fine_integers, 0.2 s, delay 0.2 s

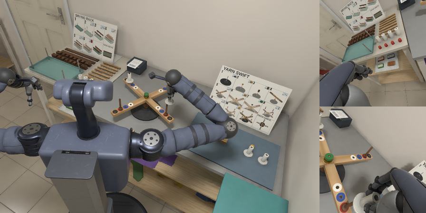R 423 -315 254, -1 1 -100, 97 -24 -1, 13, tips 15 32 124, 24 59 125, 6 61 126, -10 43 56, -22 42 51. L 380 372 242, 0 0 -100, -100 0 0, 96, tips 15 12 123, 21 -106 124, 4 -106 125, -13 -107 122, -28 -104 102. Base. Camera -444 -218 1009, 72 -4 -69, 1 -100 7
42339,-31518,25432,-24676,-19287,-3,1292,1548,3195,12432,2408,5921,12530,597,6052,12587,-972,4317,5568,-2174,4155,5062,37985,37230,24213,-22220,22206,6,9600,1511,1201,12308,2106,-10566,12423,400,-10620,12530,-1251,-10691,12154,-2811,-10438,10221,0,0,0

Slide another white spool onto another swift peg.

42536,-30324,24188,-24544,-19400,-70,0,1679,4897,11885,2229,5197,12307,547,5109,12175,-982,4342,5552,-2127,4127,5107,37975,37190,24231,-22217,22209,-2,9600,1511,1201,12308,2106,-10566,12423,400,-10620,12530,-1251,-10691,12154,-2811,-10438,10221,3,8,0
